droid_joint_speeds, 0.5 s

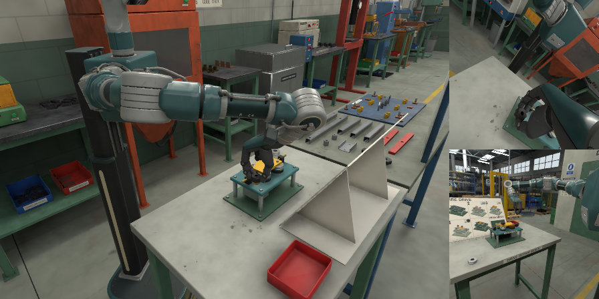R joints 104 42 -114 64 134 -107 -130, 529 -261 176, -1 0 -100, -87 49 1, 19, tips 15 29 124, 24 64 126, 6 63 125, -10 43 56, -22 42 51. Torso joints 718. Base. Camera 584 -860 566, -20 86 -46, 98 21 -3

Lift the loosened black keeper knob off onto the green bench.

[-0.18, 0.58, -0.12, 0.29, 0.18, 1.23, 1.21, 0.95, 0.000, 0.000, 0.000, 0.000, 0.000, 0.000, 0.000, 0.000, 0.000, 0.000, 0.000, 0.000, 0.000, 0.000, 0.000, 0.001, 0.000, 0.000, 0.000]
